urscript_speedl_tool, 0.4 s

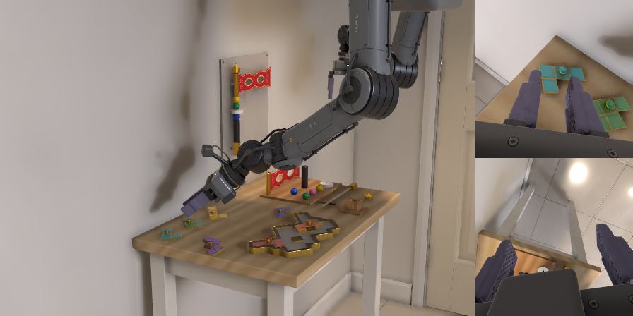R 370 327 2202, -6 100 -6, 100 6 1, 94. L -125 493 1495, -78 62 4, 5 0 100, 30. Base. Camera 1333, 0 24 97, 100 1 0

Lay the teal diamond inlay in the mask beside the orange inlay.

speedl(in_tool([0.000, 0.000, 0.000, 0.00, 0.00, 0.00]), a=5) # right
rq_move(0) # right
speedl(in_tool([0.049, 0.035, 0.117, -0.40, 0.02, 0.32]), a=5) # left
rq_move(173) # left
set_base([0.000, 0.000, 0.000])
